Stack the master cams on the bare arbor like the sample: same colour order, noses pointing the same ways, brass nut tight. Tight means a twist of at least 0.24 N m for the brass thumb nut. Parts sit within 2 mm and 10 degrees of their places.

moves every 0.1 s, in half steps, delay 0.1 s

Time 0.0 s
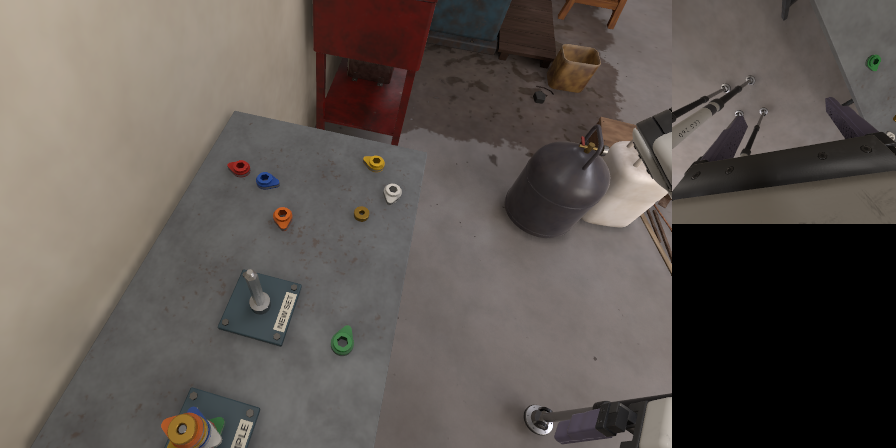C557 R577616247492600499419494558110e609582331

hold
B502498500
B508494500
B516487500
B524479500
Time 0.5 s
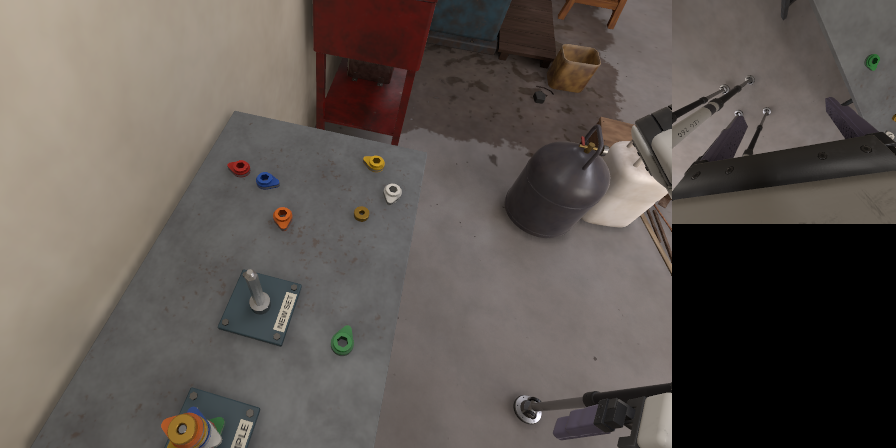C557 R577616249492600499419494558110e609582333

B531473500
B537468499
B543463499
B547459500
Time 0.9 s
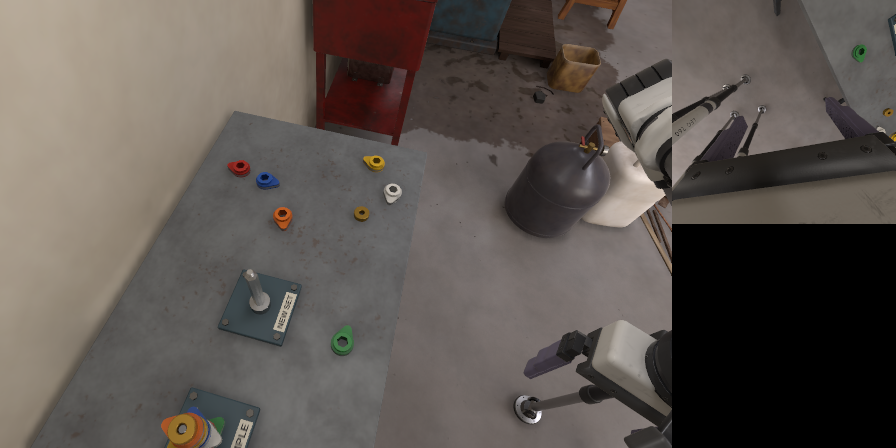C557 R572616269492600499419494558110e604582353

B550457500
B551457500
B551457499
B549458499
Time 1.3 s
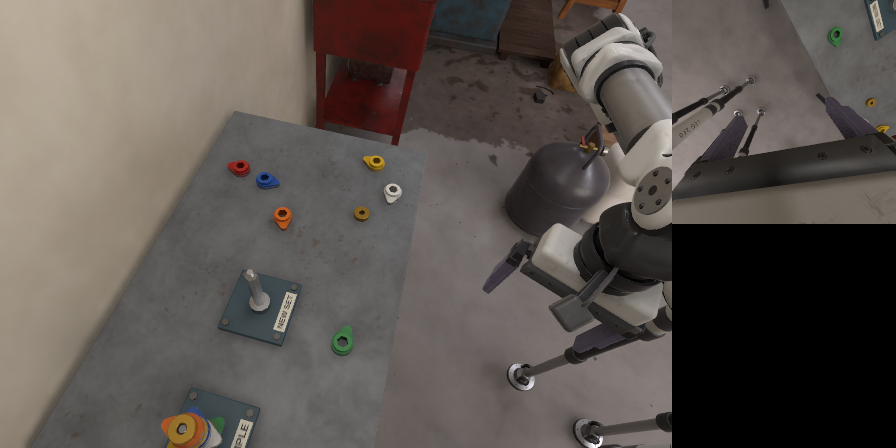C557 R565616295492600499419494558110e597582379

B546460499
B543463500
B538468500
B531473500
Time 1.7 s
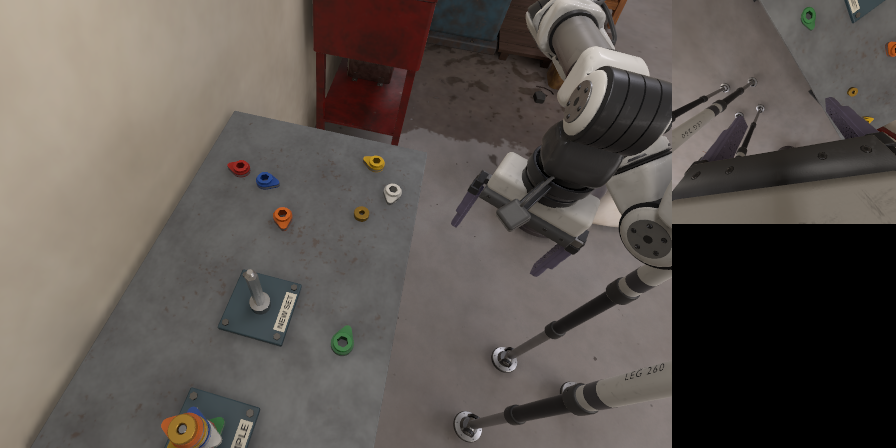C557 R559616318492600499419494558110e591582402

B524479500
B516486500
B508493500
hold
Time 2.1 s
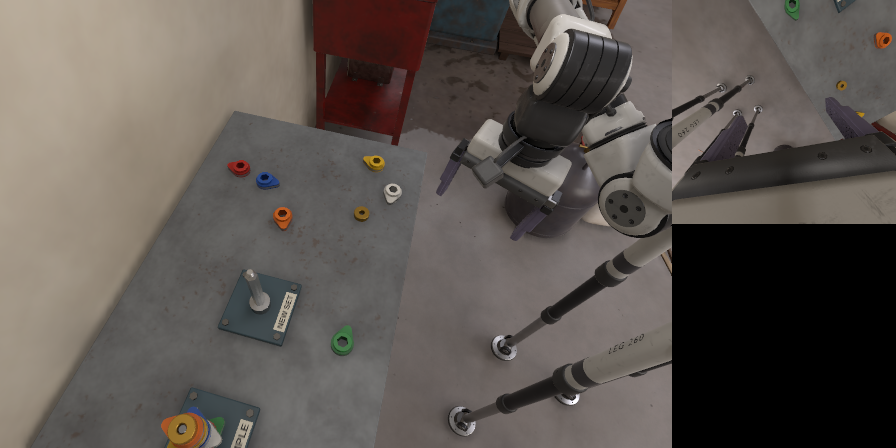C557 R557616328492600498419495558110e589582411

hold
hold
hold
R484520491493500505496
